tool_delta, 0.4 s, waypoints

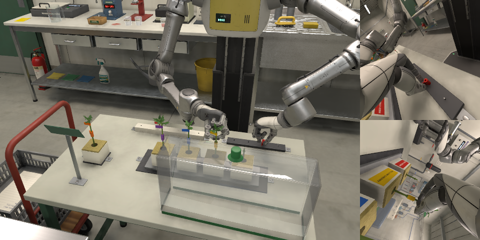R 110 620 852, -9 17 -98, 99 -7 -10, 0, tips 19 44 122, 19 59 123, 7 49 68, -11 47 60. L 319 737 989, -8 99 6, 80 11 -59, 1, tips 16 -37 135, 17 -63 136, 7 -47 80, -11 -43 71. Base. Camera 776, -1 54 84, 100 3 0

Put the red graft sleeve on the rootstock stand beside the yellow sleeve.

R500500497t499496500i499503500m500500501r500500501 L500501507500500500499t501493500i501508500m500500499r500500500 B500500500
